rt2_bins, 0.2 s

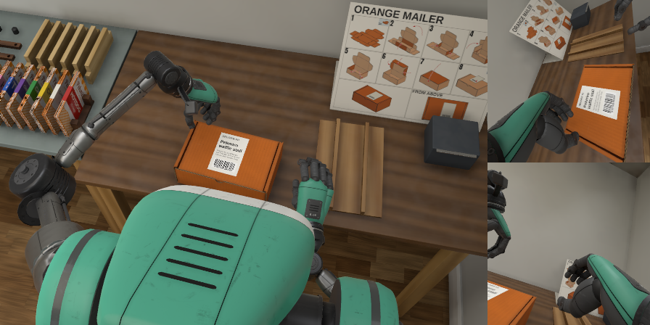R 455 -85 922, 83 25 -49, 54 -15 83, 38, tips 15 20 125, 21 73 125, 4 73 125, -12 74 121, -28 76 110. L 559 175 917, -13 15 -98, -66 72 20, 29, tips 15 -25 124, 21 -69 126, 4 -69 125, -13 -70 122, -27 -72 109. Base. Camera -117 -74 1890, 51 11 -85, 20 -98 -1

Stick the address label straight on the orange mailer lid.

0 128 128 128 128 128 128 154 128 128 128 128 128 128 128 128 128 128 128 128 128 128 128 126 160 138 126 126 131 178 128 128 128 128 128 128 128 128 128 128 128 128 128 128 128 128 128 128
